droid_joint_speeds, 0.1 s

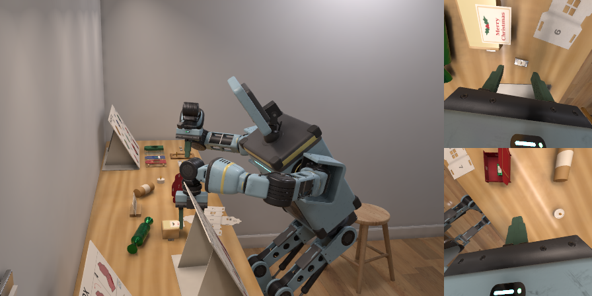R joints 114 53 -39 118 -78 115 9, 447 -262 164, 14 21 -97, 83 -55 0, 0. L joints 138 40 -94 85 -84 97 -65, 595 258 68, 3 6 -100, -94 35 0, 58. Torso joints 270. Base. Camera 1066 1680 789, -36 -89 -28, -93 37 3

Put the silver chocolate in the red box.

[0.01, -0.02, -0.01, -0.01, -0.01, 0.00, 0.01, 1.00, -0.28, 0.16, -0.07, 0.31, -0.19, -0.28, 0.07, 0.47, 0.000, 0.000, 0.000, 0.00]
